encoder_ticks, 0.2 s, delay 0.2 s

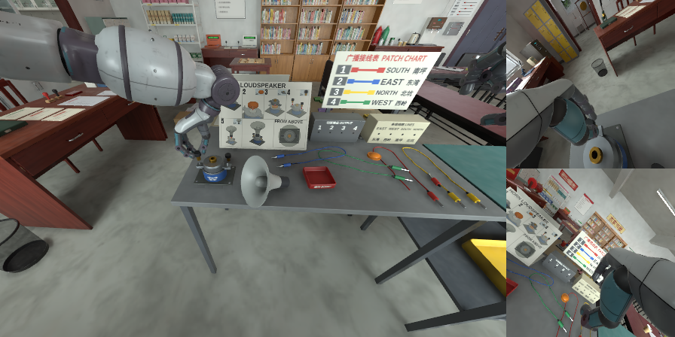R joints 83 75 -16 130 59 -80 33, 661 -395 1144, 40 -13 -91, 91 12 39, 40, tips 22 17 145, 22 99 147, 9 54 93. L joints 148 39 -121 100 94 -108 161, 722 286 915, -1 0 -100, 30 -95 0, 13, tips 23 -40 153, 31 -71 154, 5 -75 154. Torso joints 316. Base. Camera 251 12 1273, 74 11 -66, 14 -99 0
2996,2904,1868,3522,2722,1135,2426,40,22,17,145,22,99,147,9,54,93,3731,2491,675,3185,3120,821,3878,13,23,-40,153,31,-71,154,5,-75,154,316,0,0,2048

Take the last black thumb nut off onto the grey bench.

2996,2904,1868,3523,2722,1135,2426,40,21,17,145,21,99,146,9,54,93,3726,2471,662,3141,2982,917,3610,0,24,-65,144,29,-55,148,7,-65,149,316,0,0,2048
